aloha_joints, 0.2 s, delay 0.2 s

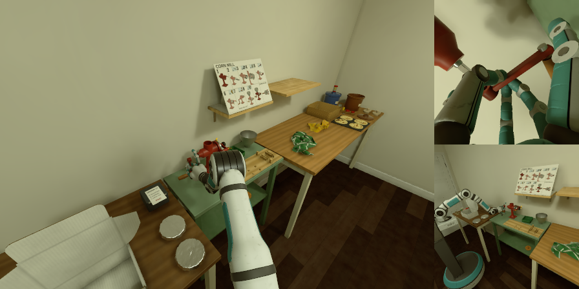R joints 21 59 89 -32 -55 -68, 845 -189 120, 99 7 -11, -6 99 9, 4, tips 0 -12 145, 89 -29 145, 5 7 146, -6 8 145, -89 -29 145. Torso joints 712. Base. Head -32 32. Camera 19 137 821, 71 -45 -53, -54 -84 0
[0.370, 1.024, 1.548, -0.553, -0.954, -1.191, 0.03, 0.000, -0.012, 0.145, 0.089, -0.029, 0.145, 0.005, 0.007, 0.146, -0.006, 0.008, 0.145, -0.089, -0.029, 0.145, 0.712, 0.000, 0.000, 0.000, -0.565, 0.561]

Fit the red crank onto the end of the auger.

[0.405, 1.121, 1.422, -0.664, -1.067, -1.196, 0.13, 0.001, 0.014, 0.125, 0.089, -0.029, 0.145, -0.012, -0.016, 0.124, 0.010, -0.016, 0.123, -0.090, -0.029, 0.145, 0.712, 0.000, 0.000, 0.000, -0.565, 0.562]
